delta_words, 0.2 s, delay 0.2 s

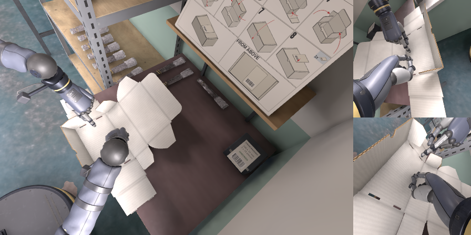R -117 723 234, 28 96 1, -56 15 82, 0, tips 33 78 94, 29 110 121, 5 40 64, -10 37 59, -22 38 54. L -276 678 355, -10 98 16, -84 -17 51, 0, tips 33 -78 94, 29 -110 122, 5 -40 64, -10 -38 59, -22 -38 55. Base. Camera 1528, 11 88 46, 99 -13 0

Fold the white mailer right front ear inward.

R left 1 down 19 near 3 tipnear 3 tipright 2 open 1t501500500i506498501m500500500r500500500l500500500 L right 26 down 31 near 15 tipaway 4 cw 14 tipright 1i500500500m500500500r500500500l500500500 B500500500
